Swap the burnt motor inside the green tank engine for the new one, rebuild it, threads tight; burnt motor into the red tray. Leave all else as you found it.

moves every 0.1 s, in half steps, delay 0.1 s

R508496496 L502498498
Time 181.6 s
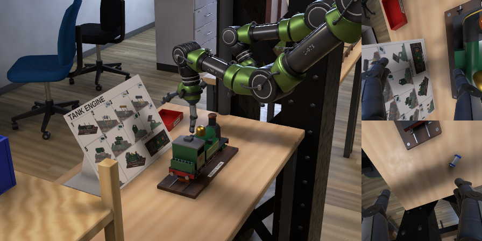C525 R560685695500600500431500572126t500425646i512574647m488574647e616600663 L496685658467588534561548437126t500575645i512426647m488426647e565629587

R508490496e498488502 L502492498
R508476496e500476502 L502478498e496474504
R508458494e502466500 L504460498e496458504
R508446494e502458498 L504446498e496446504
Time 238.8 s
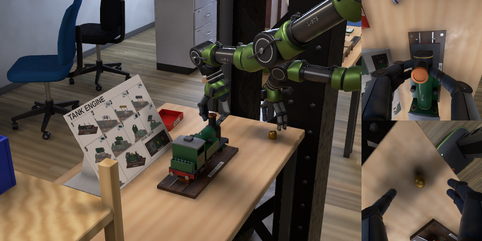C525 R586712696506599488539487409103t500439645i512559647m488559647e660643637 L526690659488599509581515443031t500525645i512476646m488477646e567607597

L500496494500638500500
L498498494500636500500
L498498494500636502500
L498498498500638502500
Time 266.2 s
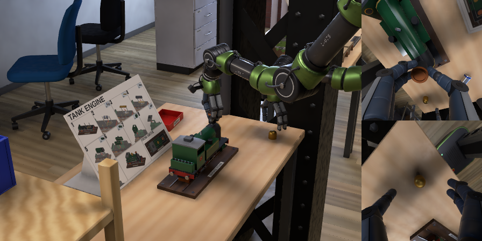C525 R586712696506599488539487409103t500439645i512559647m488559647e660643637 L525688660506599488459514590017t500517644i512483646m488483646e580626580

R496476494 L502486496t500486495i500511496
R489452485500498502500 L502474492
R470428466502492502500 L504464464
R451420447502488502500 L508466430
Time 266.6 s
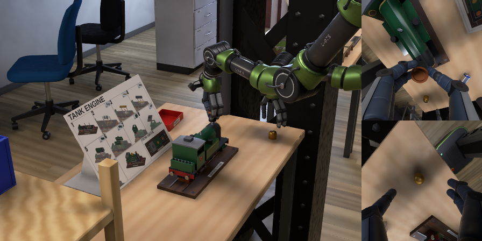C525 R585707695505599488540487409103t500439645i512559647m488559647e660643637 L525686660506599488459514590017t500517644i512483646m488483646e580626580

R432424430502484502500 L510478394500498500500
R420434420502482502500 L511492374
R414446415504480502500 L511506366
R410454413504478502500 L511512364
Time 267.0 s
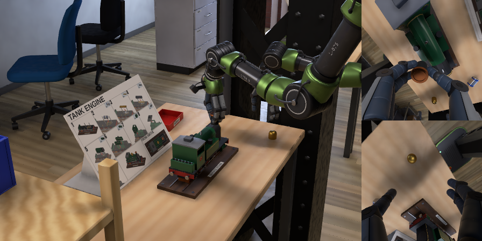C525 R573695684505599490549489413103t500439645i512559647m488559647e658642637 L527682642506599488459513590017t500517644i512483646m488483646e585634569

R411464411502478502500 L511518364
R409468411502478502500 L513522367
R409470411502478502500 L513528369
R409470411502478504500 L513536371
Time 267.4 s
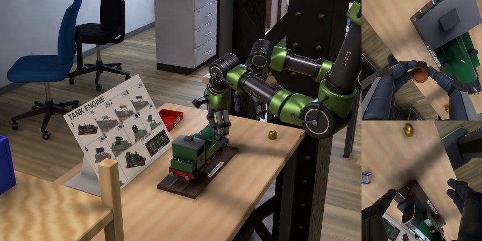C525 R557688669505600493560492421103t500439645i512559647m488559647e650642638 L529686619506599488459513590017t500517644i512483646m488483646e594640553

R409470411502478504500 L513548374
R409470409502478504500 L512562380
R409470411502478504500 L510578394
R411472411502478504500 L509592408
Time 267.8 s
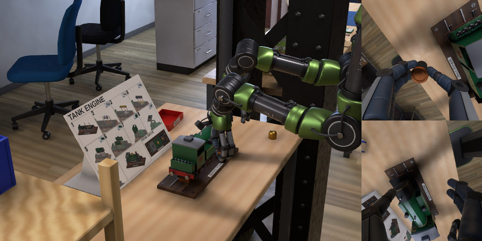C525 R540683653504600496570494429103t500439645i512559647m488559647e638639637 L530695597506599488459513590017t500517644i512483646m488483646e605642541

R411474411502478504500 L508606430
R409474411502478504500 L507612450
R409476411502478506500 L505600472
R409480413502478506500 L503578488
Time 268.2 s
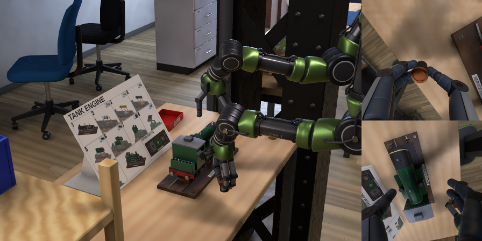C525 R524679638503600498579496439103t500439645i512559647m488559647e624634633 L531714585506599488459514590017t500517644i512483646m488483646e611643537

R412488415502478506500 L502552496
R420498422502480504500 L502532498
R441510439502486504500 L504516500
R462520460500490504500
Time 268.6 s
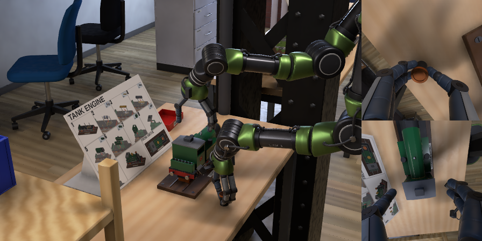C525 R508678623501600500587499450103t500439645i512559647m488559647e610626627 L531723584506599487459514590017t500517644i512483646m488483646e610643538

R485522483
R496518496 L504500502500498500500
R502510500
R502506502 L502500500500500500500t500487495i500512495m500512496
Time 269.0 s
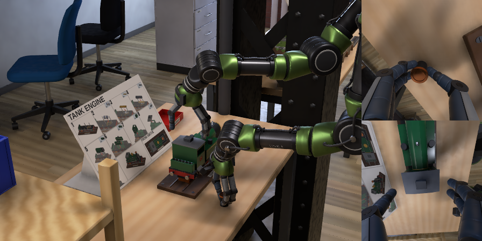C525 R505681619500600500588500453103t500439645i512559647m488559647e606623625 L531723584506599488458514590017t500517644i512483646m488483646e610643538

hold
hold
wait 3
R504498502
R506498502
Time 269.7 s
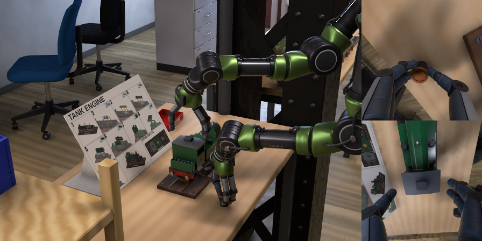C525 R504682619499600500588500453103t500439645i512559647m488559647e606623625 L531723584506599488458513590017t500517644i512483646m488483646e610643538

hold
hold
hold
R502510500 Lt500490497i500509497m500509497
R502524498500500498500 L502498500t500497499i500503499m500503499
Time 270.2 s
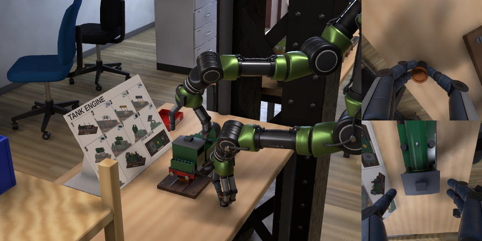C525 R505682620500600500588500453103t500439645i512559647m488559647e606623625 L531723584506599488458513590017t500517644i512483646m488483646e610643538

R502546498 L502496500t500501500i500499500m500499500
R502562498 L502494500t500502500i500498500m500498500
R504566500 L502482500t500503500i500497500m500497500
R504558500 L502468502t500504500i500496500m500496500
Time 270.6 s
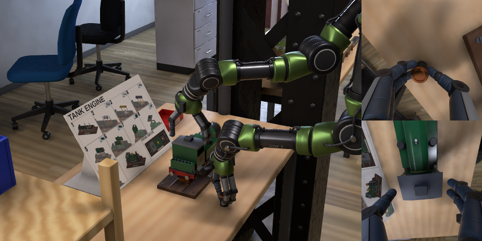C525 R505689619501600500588499453103t500439645i512559647m488559647e605622625 L531723584506599488458514590021t500519645i512481646m488481646e610643538

R504542500 L502450502t500508500i500493500m500493500
R504530500 L504442500
R504520500 L502448500
R504514502 L502460500m500498500
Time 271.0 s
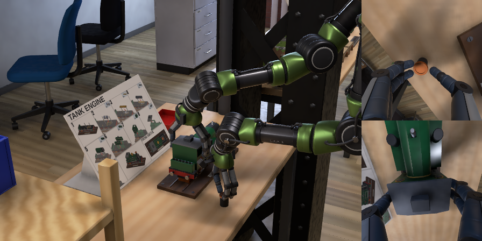C525 R505698619501600500588499453103t500439645i512559647m488559647e603620625 L531716584506599488458513590034t500526645i512475646m488475646e612643537

L502476500
hold
Li500499500
hold
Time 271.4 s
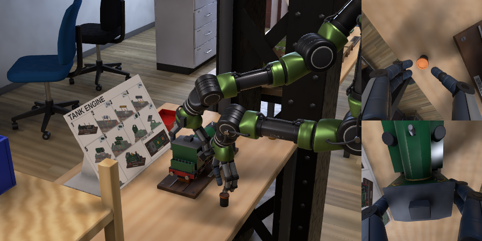C525 R505700619501600500588499453103t500439645i512559647m488559647e602620625 L531711584506599488458514590037t500528645i512474646m488474647e612643536

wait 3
L504500504
L504500506
hold
L502498502
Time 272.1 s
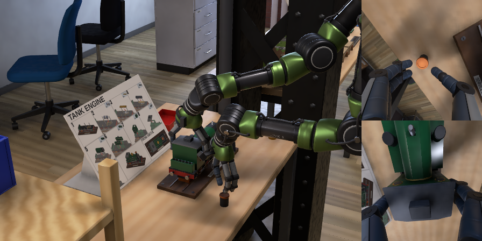C525 R505700619501600500588499453103t500439645i512559647m488559647e603620625 L531711584506599488458514590038t500528645i512473646m488473647e612643537

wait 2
Rt500508500i500493500m500493500
R502500500t500513500i500489500m500489500
Rt500512500i500489500m500489500
R502502500t500502500i500501500m500501500
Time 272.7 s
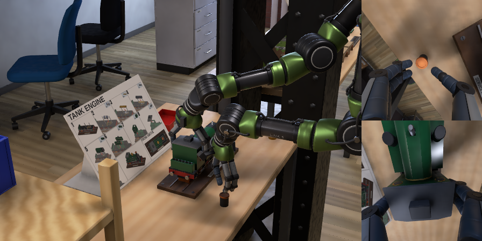C525 R505700619501600500588499453092t500445645i512554647m488554647e603620625 L531711584506599488458514590038t500528645i512473646m488473647e612643537

Rt500505500i500499500m500499500
R504502500t500513501i500492501m500492501
Rt500521499i500485500m500485500
R506502500
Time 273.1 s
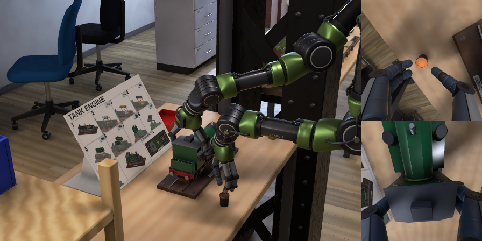C525 R505700619500600500588500453085t500449645i512551647m488551647e602620625 L531711584506599488458514590038t500528645i512473646m488473647e612643537

Rt500523498i500483499m500483499
hold
R506492500
R504476500
R504448500
R504422500
